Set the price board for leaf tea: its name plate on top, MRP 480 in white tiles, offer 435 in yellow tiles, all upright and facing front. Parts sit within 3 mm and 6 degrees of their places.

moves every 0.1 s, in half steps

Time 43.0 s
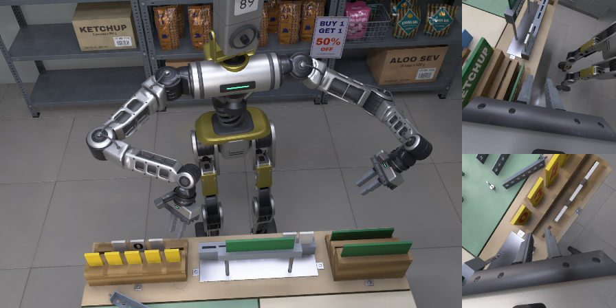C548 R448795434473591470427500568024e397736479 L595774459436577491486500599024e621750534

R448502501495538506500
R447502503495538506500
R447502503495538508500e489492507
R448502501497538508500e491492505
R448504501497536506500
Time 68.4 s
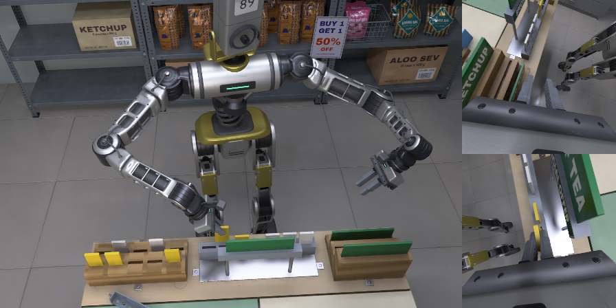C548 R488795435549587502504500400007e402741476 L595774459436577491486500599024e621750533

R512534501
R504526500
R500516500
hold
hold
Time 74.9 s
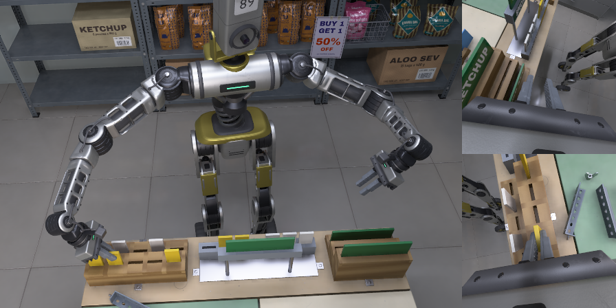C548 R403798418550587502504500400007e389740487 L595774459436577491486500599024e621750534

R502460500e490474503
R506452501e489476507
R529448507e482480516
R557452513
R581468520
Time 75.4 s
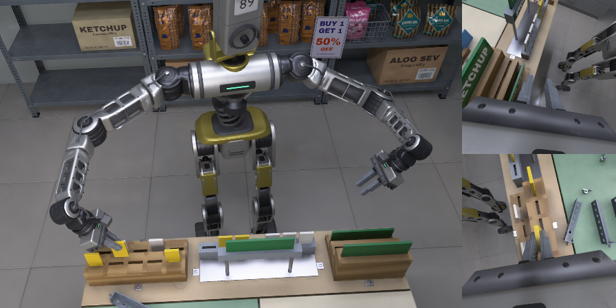C548 R412786420549587501503499400007e385734490 L595774459436577491486500599024e621750534

R592486521
R598502523
R598508523
R598510523
R596512523
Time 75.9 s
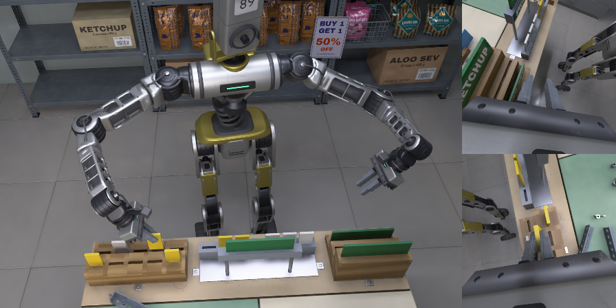C548 R439787426549587501503500400007e384735492 L595774459436577491486500599024e621750533

R598512523
R598512523
R596514523e523504474
R594518521
R585522518
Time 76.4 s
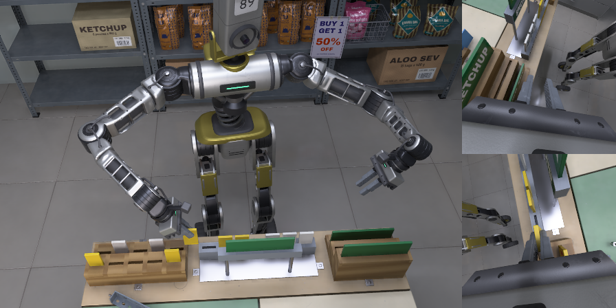C548 R465791432549587502504500400007e389737486 L595774459436577491486500599024e621750533

R573528517
R553530513
R535530509
R518528506
R506524503
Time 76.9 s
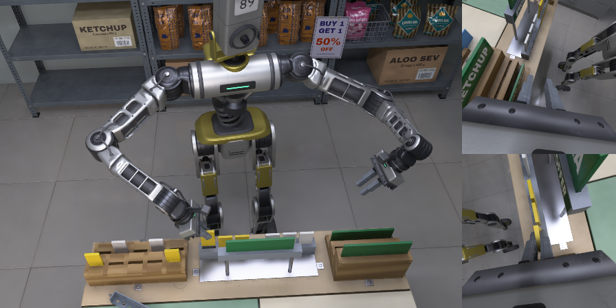C548 R476799435550587502503500400007e395742482 L595774459436577491486500599024e621750533

R500514500
R500506500
hold
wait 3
R500502500
R500504500
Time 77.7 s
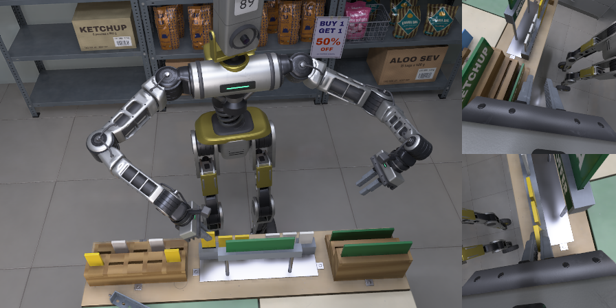C548 R476801435550587501504500400007e395742482 L595774459436577491486500599024e621750534

R500508500
R500510498
R500510498
R500510500
R500510500
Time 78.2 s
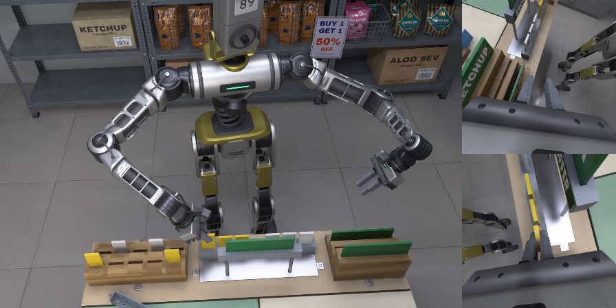C548 R476803435550587502504500400007e396743481 L595774459436577491486500599024e621750534

R498510500
R500510500
R500512500
R500510500
R500510500
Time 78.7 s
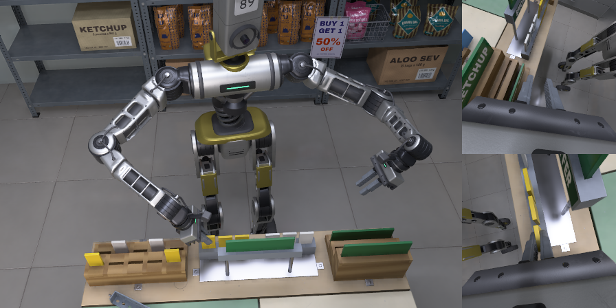C548 R476806435550587502504500400007e396745482 L595774459436577491486500599024e621750534

R500510500
R500508500
hold
hold
R500500500502500500517
hold
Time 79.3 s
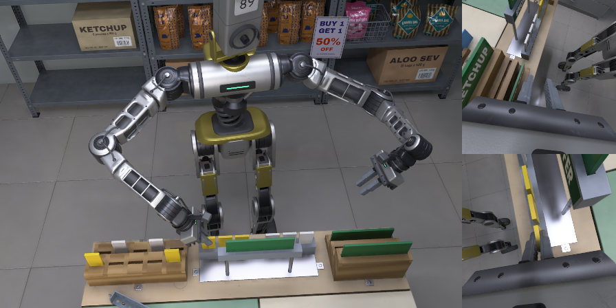C548 R476808435550587502504500400016e397745481 L595774459436577491486500599024e621750534

hold
R500500500
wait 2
R500486500
R500470500
R498448502498500498500
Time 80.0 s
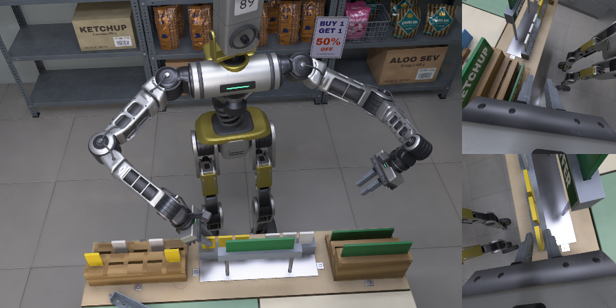C548 R476804435550587502504500400024e396744481 L595774459436577491486500599024e621750533

R493430509498502496500
R480420524501506492500
R466422539501506488500
R459428550499508484500
R454436558499508484500
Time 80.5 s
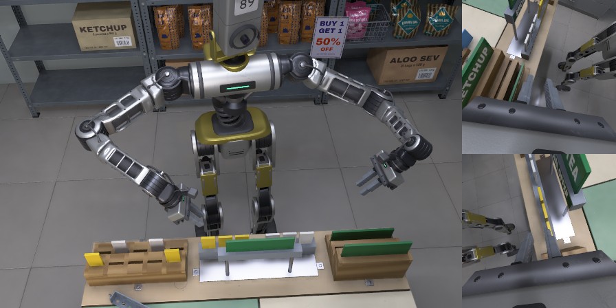C548 R469784442557582498498499400024e384737492 L595774459436577491486500599024e621750533

R457448556501506486500
R461458549501504490500
R473470534501504492500
R482482522
hold
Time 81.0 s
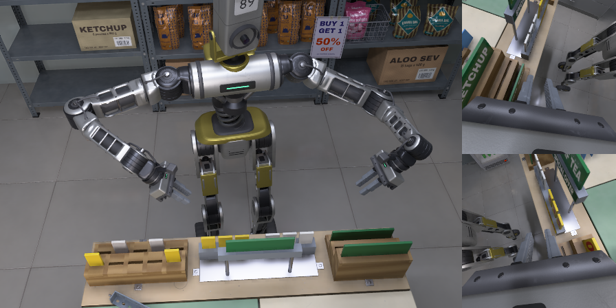C548 R460774454564577495493500400024e374731508 L595774459436577491486500599024e621750533

R498498502
R500500500
hold
hold
hold
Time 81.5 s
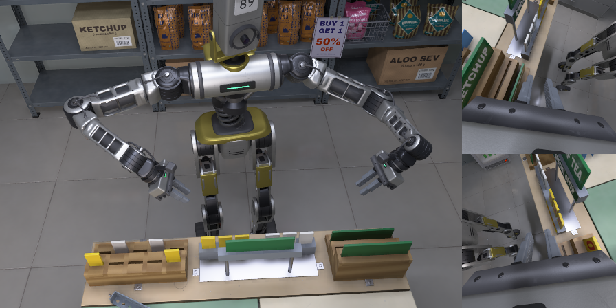C548 R460774454564577496494500400024e374731508 L595774459436577491486500599024e621750533

hold
hold
hold
hold
